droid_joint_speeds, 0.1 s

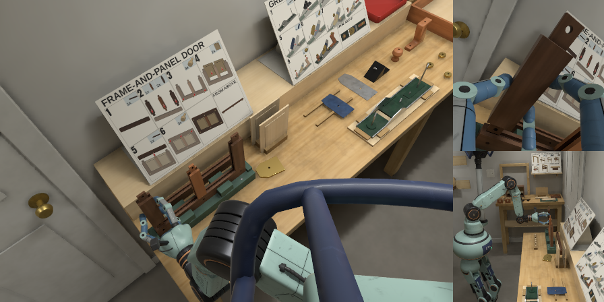R joints -48 51 118 28 -85 81, 504 396 1031, 94 34 3, 33 -94 4, 50, tips 0 -32 146, 27 20 147, -28 17 145. Torso joints 322. Base. Camera 26 263 1890, 56 -11 -82, -32 -94 -10

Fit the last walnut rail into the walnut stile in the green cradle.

[0.01, 0.06, -0.05, -0.01, -0.01, 0.01, 0.75, 0.000, 0.000, 0.000, 0.000, 0.000, 0.000, 0.000, 0.000, 0.000, 0.000, 0.000, 0.000, 0.00]
